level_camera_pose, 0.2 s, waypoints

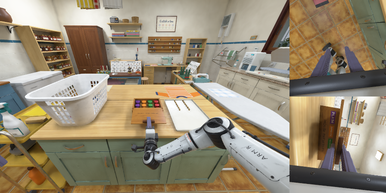R 27 448 514, -1 -1 100, 0 -100 -1, 19. L -353 238 107, 0 100 0, 33 0 94, 44. Base. Head -13 27. Camera 536, 0 46 89, 100 0 0
R507612378499499600500400499019 L412560277500600500533500594044 B500500500 E500500

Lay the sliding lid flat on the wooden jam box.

R506612382499500600500400500000
